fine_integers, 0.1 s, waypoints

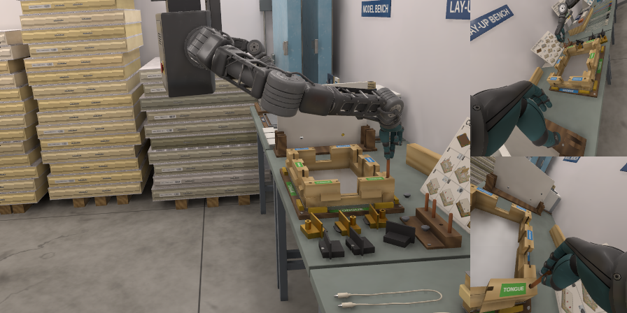R 582 -350 189, 6 2 -100, 64 77 6, 1, tips 15 38 124, 24 54 126, 7 53 125, -10 42 59. L 412 334 297, 0 0 -100, -64 77 0, 53, tips 15 -13 124, 23 -80 125, 6 -81 126, -10 -40 66. Base. Camera -177 -1660 657, 18 94 -30, 98 -21 -6
58249,-35031,18852,10576,29054,686,84,1541,3760,12444,2372,5398,12610,653,5290,12543,-1004,4236,5871,41192,33447,29657,10686,-29521,-6,5286,1503,-1267,12412,2326,-8047,12549,614,-8058,12575,-987,-4001,6590,0,0,0

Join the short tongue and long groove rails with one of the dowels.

58076,-35058,18221,10603,29146,622,0,1653,4219,12289,2292,4915,12416,650,5173,12484,-1002,4234,5830,41209,33360,29590,10685,-29519,-10,5243,1518,-1234,12414,2329,-8028,12548,616,-8042,12573,-987,-4001,6600,-49,9,-6
